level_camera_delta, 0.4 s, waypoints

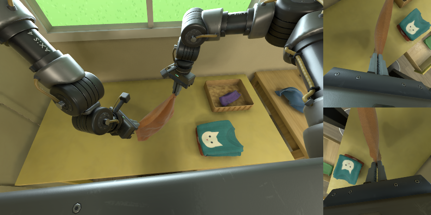R 66 499 405, -11 99 -10, -70 -1 71, 5. L -105 498 240, 34 87 36, 71 1 -71, 4. Base. Head -6 57. Camera 1604, 0 84 54, 100 0 0

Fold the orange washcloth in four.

R515495466495509503501 L508494482486510513496 B500500500 E501500
